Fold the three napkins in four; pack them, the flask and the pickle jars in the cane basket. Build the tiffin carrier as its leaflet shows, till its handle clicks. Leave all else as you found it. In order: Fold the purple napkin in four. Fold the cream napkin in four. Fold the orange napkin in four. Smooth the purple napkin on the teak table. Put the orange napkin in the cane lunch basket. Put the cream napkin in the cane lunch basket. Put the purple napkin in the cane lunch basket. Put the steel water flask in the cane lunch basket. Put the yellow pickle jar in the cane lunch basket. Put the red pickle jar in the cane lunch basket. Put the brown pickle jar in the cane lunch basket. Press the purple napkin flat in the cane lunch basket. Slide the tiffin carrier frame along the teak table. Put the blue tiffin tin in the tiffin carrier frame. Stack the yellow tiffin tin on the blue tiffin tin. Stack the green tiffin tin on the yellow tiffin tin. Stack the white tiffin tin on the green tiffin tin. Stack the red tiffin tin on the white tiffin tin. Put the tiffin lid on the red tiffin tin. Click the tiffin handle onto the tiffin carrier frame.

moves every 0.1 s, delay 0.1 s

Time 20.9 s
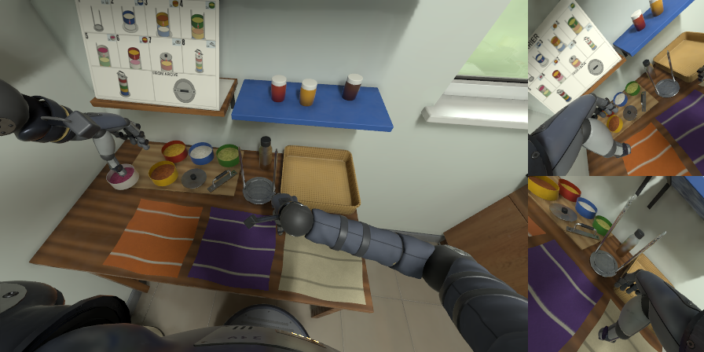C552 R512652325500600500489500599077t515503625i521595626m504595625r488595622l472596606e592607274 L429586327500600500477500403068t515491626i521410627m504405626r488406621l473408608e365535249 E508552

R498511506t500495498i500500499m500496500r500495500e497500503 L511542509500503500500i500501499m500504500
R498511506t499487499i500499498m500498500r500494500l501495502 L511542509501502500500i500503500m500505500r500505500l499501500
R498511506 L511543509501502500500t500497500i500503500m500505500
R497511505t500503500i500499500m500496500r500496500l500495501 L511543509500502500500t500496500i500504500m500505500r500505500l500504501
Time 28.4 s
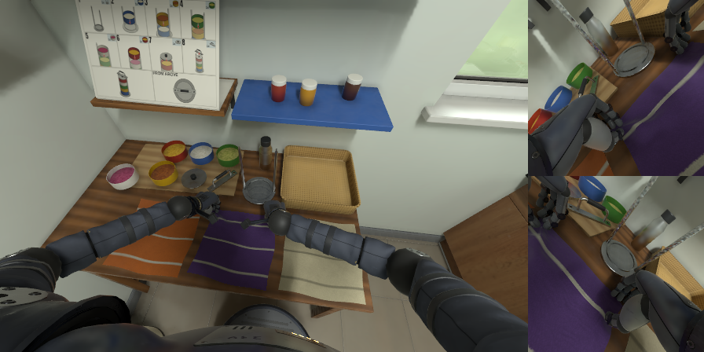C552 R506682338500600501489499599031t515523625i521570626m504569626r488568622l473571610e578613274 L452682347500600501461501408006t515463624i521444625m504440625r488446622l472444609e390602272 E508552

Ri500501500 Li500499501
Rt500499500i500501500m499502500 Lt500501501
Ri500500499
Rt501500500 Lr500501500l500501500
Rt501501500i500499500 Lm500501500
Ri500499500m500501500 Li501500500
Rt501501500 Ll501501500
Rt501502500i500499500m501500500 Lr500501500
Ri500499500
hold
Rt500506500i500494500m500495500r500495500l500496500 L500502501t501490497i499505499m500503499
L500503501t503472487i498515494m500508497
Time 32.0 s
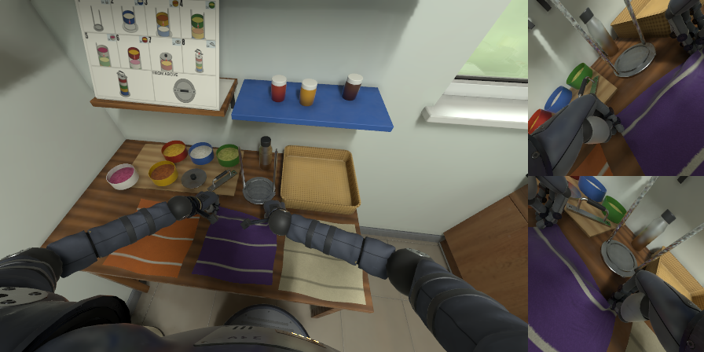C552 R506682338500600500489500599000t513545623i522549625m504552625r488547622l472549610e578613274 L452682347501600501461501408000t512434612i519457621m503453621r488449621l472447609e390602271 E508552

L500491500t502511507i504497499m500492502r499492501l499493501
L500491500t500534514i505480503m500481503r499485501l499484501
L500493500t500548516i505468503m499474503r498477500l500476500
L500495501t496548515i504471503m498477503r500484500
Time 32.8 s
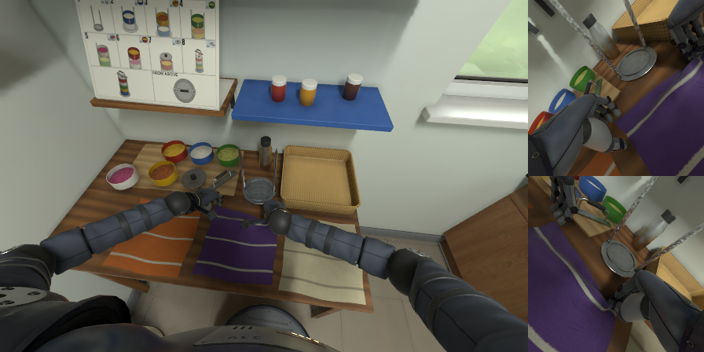C552 R506682338500600500489500599000t513545623i522549625m504552625r488547622l472549610e578613274 L452677347500600500460500408046t511483627i524423623m503422625r487423621l472421610e388600272 E508552

Li498500501r500499500
Lt501500499i498501501
Lt501500499
Li499500501
Lt501500499
hold
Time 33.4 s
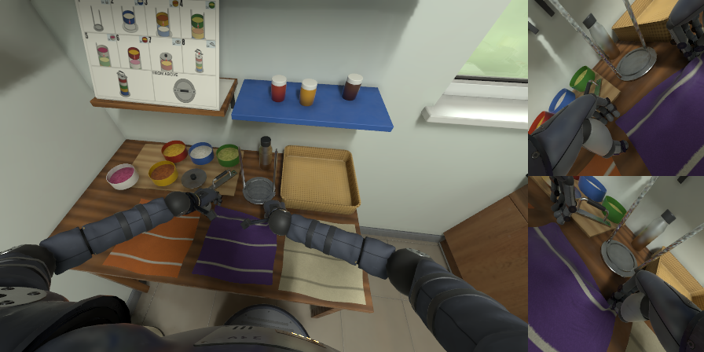C552 R506682338500600500489500599000t513545623i522549625m504552625r488547622l472549610e578613274 L452677347500600500460500408046t514483625i522423625m503422625r487423621l472421610e388600272 E508552

Lt502500499i499501501m501501500
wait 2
L503501499t500498500r500501500l500501500
L505502499t500499500r500502500l500502500
L506503498t500495499i500503499m500501500
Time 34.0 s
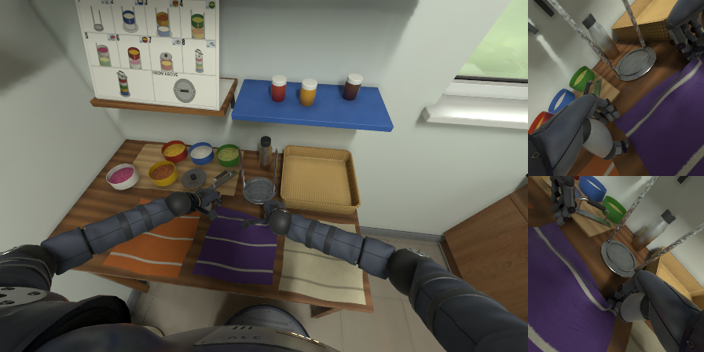C552 R506682338500600500489500599000t513545623i522549625m504552625r488547622l472549610e578613274 L453678347500600500460500408044t515482624i521424626m504423625r487423621l472422610e389601272 E508552

L507504497500499500500t500499500i500502500m500502500r500502500
L506505497t500496500i500502500m500501500
L505505498t500492499i500504500m500502500
L503506499t500501500i500501500
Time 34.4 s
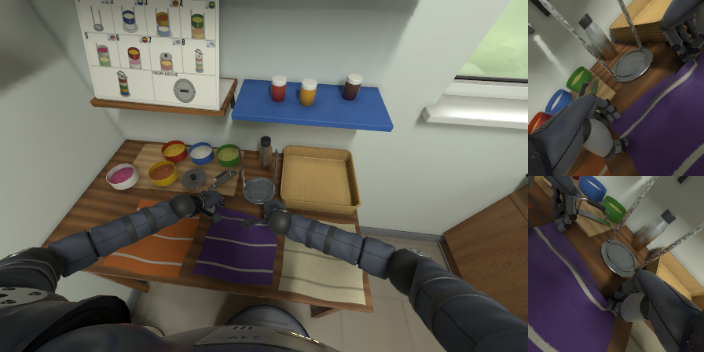C552 R506682338500600500489500599000t513545623i522549625m504552625r488547622l472549610e578613274 L455680346500600500461500408037t515478624i521426625m504425625r487425621l472423610e391603272 E508552

L501506500i500499500
L500504500
hold
hold
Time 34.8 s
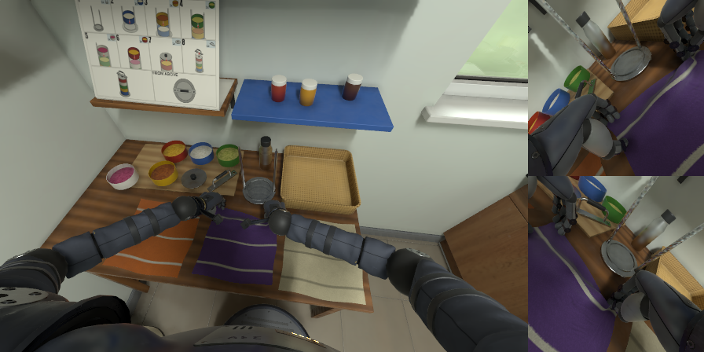C552 R506682338500600500489500599000t513545623i522549625m504552625r488547622l472549610e578613274 L456682345500600500461500408040t515480624i521426625m504426625r487425621l472423610e392604271 E508552

hold
L500501500
L500502500
L500503500
L500503500
L500504500
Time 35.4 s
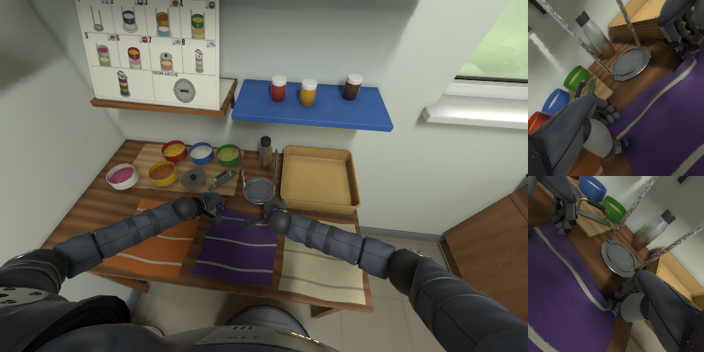C552 R506682338500600500489499599000t513545623i522549625m504552625r488547622l472549610e578613274 L456682346500600500461500408040t515481624i521426625m504426625r487425621l472423610e392604272 E508552

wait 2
Lm500499500
Lt500495500i500504500m500504500r500505500l500504500
L500503499
Li500504500r500505500l500504500
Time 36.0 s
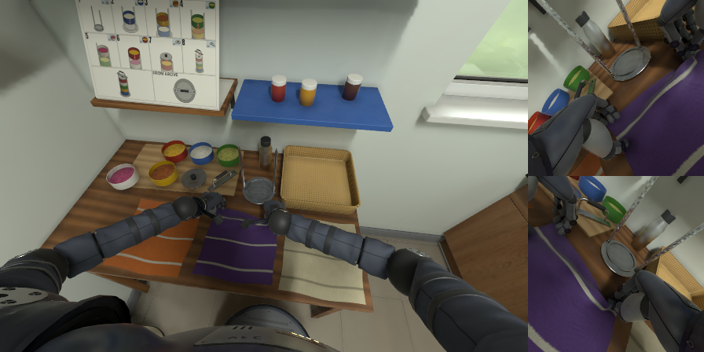C552 R506682338500600501489499599000t513545623i522549625m504552625r488547622l472549610e578613274 L456682346500600500461500408038t515480624i521427625m504428625r487428621l472425610e392604272 E508552

Lt500496500i500504500m500504500r500505500l500504500
Lt500496500i500504500m500504500r500505500l500505500
Lt500496500i500504500m500504500r500505500l501505500
L499504500t500495500i500504500m500504500r500505500l501506500
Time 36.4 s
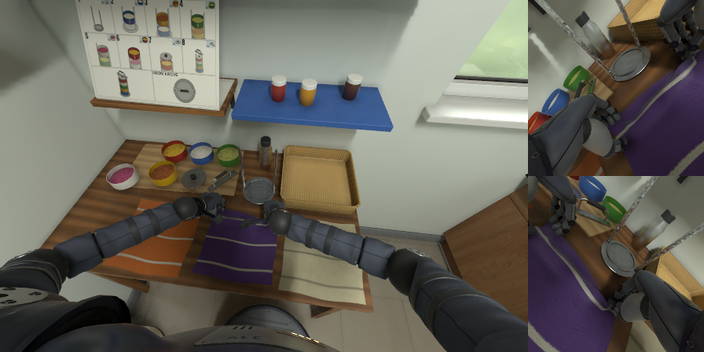C552 R506682338500600500489499599000t513545623i522549625m504552625r488547622l472549610e578613274 L456682346500600500461500408030t515477624i521432625m504433625r488434621l472430610e392604272 E508552

Li500504500m500504500r500505500l500506500
L499503500t501495500i500504500m500504500r500505500l500505500
Lt501494500i500505500m500504500r500505500l500506500
Li500505500m500504500r500505500l500506500
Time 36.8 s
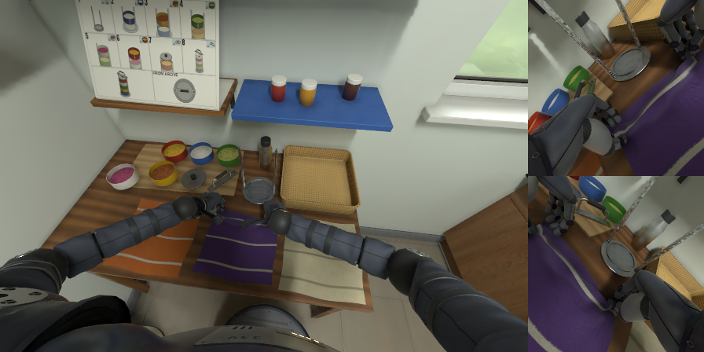C552 R506682338500600501489499599000t513545623i522549625m504552625r488547622l472549610e578613274 L456682346500600500461500408023t515474625i521436625m504437625r488439622l472436610e392604272 E508552

Lt500494500i500505500m500504500r500505500l500506500
Lt500494500i500505500m500504500r500505500l500506500
Lt500494500i500505500m500504500r500505500l500506500
Lt500493500i500505500m500504500r500505500l500506500
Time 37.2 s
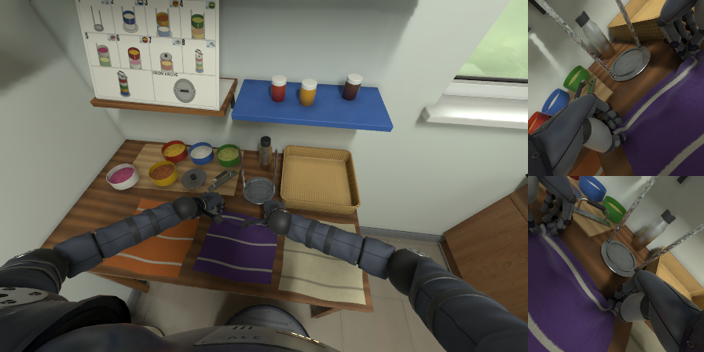C552 R506682338500600501489499599000t513545623i522549625m504552625r488547622l472549610e578613274 L456682346500600500460500408011t515469625i521442626m504442625r487446622l472444610e392604272 E508552

Lt500493500i500506500m500504500r500505500l500506499
Lt500493499i500506499m500505500r500505500
Lt500492499i500506499m500505500
Lt500495499i500506498m500505500
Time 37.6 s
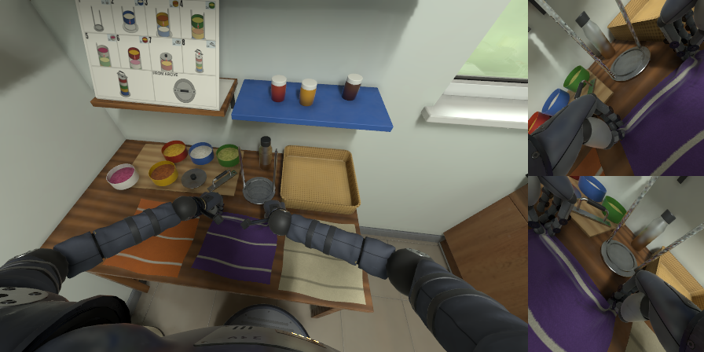C552 R506682338500600501489499599000t513545623i522549625m504552625r488547622l472549610e578613274 L456682346500600500460500408001t515463625i521447626m504447625r487452622l472451609e392604272 E508552

Lt501497499m500505500
Lt501493498i500504499m500501499
L499503500t501487496i499506498m500502498
Lt502481494i499509497m500502498
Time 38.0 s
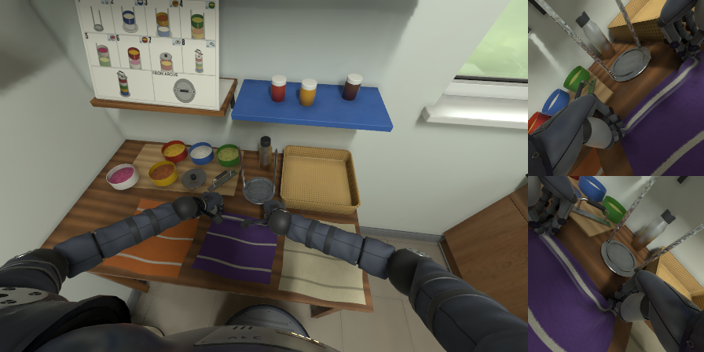C552 R506682338499600500489499599000t513545623i522549625m504552625r488547622l472549610e578613274 L456682346500600500461500408000t515464625i521448626m504450625r487453622l472451609e392604272 E508552

Lt502480493m500504498
Li499510496
hold
L499504500
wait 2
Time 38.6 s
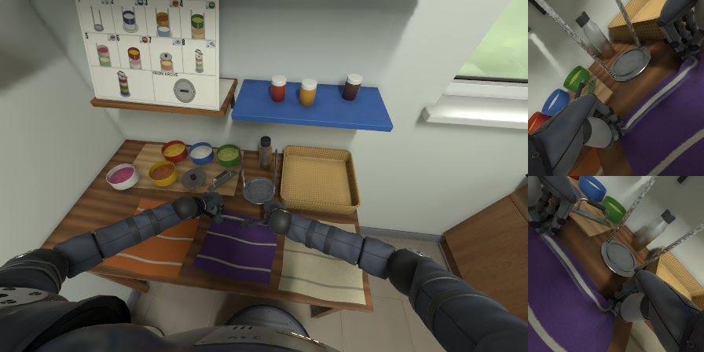C552 R506682338500600501489499599000t513545623i522549625m504552625r488547622l472549610e578613274 L456682346500600500460500408000t514462625i521448626m504449625r487453622l472451609e392604272 E508552

Lt502482494
L499503500
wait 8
L499504500
hold
hold
L499503500
hold
hold
R500493499t511546466i495471482m502483491 L499495499
R500485498499500499500t509541473i496475486m501485493 L499487498
R500481497t508535480i496478489m501487494 L499482496
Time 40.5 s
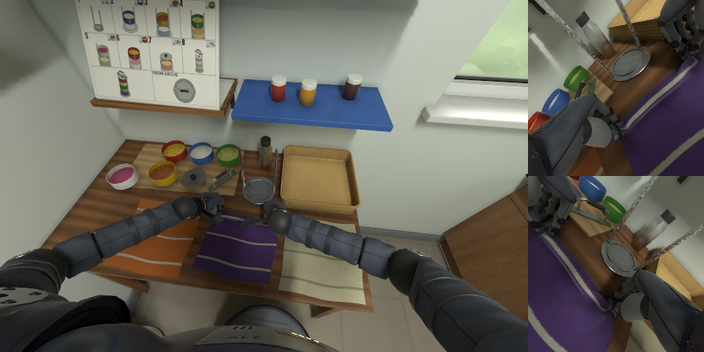C552 R506680337500600500489500599000t513545623i522549625m503552625r488547622l472549610e579612274 L456680345500600500460500408000t514462625i521448626m504449625r487453622l472451609e391603271 E508552

R500481495t506528485i497482491m501489495 L498481494
R500482492t505522491i497485494m501490496 L498482492
R499483490t505520492i498487494m504492497 L497483490
R499484489t505518493i498488495 L497484488
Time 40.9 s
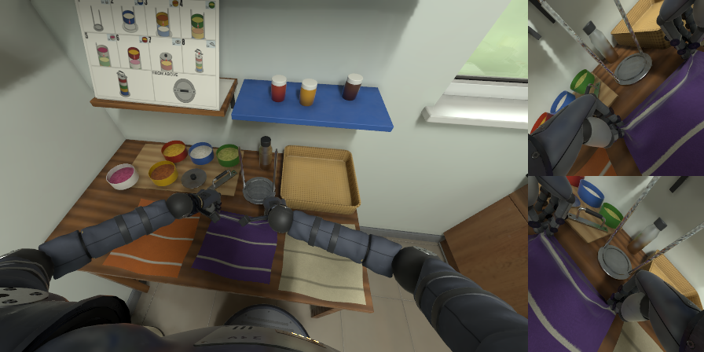C552 R506672335500600500489500599000t513545623i522549625m503552626r488547622l472549610e581612274 L455672342500600500461500408000t515462625i521448626m504449625r487453622l472451609e386599269 E508552

R499485487t505517493e507497500 L497485487
R499487485t506517493i500489495 L496487485
R498488484t505517494m500491496 L497488483
R498490482t504516494i497491496 L497489482
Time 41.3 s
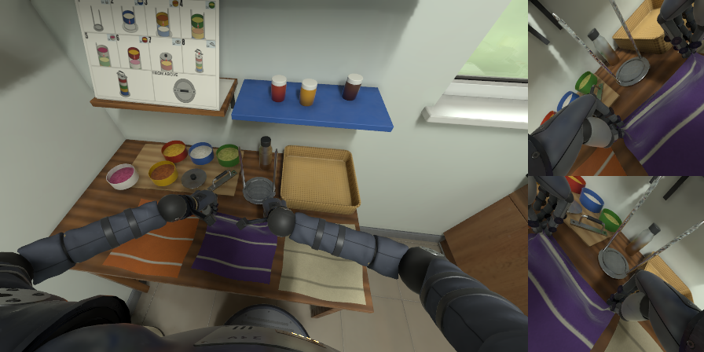C552 R505665329500600500489500599000t512544624i522548625m505553627r488547622l472549610e584611274 L453666336500600500461500408000t515462625i521448626m504449625r487453622l472451609e382595266 E508552

R498491482m500492496 L496490481
R498493481 L496493480
R498494480t505515494 L496495479
R498496479e503503495 L496496479
